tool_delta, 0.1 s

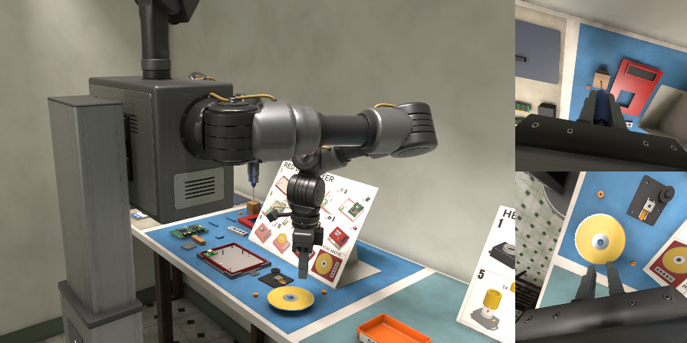R 116 521 1035, 0 100 0, 20 0 98, 20. L -14 477 1726, 2 100 -1, 62 -2 -79, 19. Base. Camera 622, 0 25 97, 100 -1 0

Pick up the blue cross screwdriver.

R500500500 L499500472500500500481 B500500500
